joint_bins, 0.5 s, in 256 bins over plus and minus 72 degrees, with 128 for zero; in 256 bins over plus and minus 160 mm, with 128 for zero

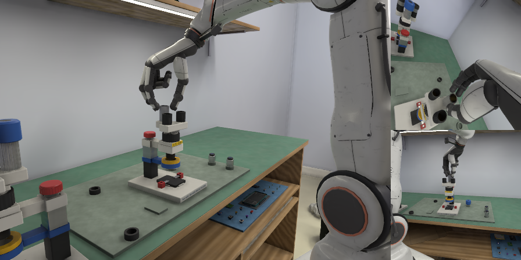R joints 7 5 88 12 88 -104, 593 74 266, 5 2 -100, 44 90 4, 29, tips 21 41 177, 33 92 178, 9 92 178, -14 57 93, -31 56 84. Torso joints 328. Base. Camera -117 462 359, 80 -56 -21, -57 -82 1

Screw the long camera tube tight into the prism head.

124 158 87 87 200 41 39 128 130 128 128 124 128 128 125 128 128 128 128 128 128 128 128 128 128 128
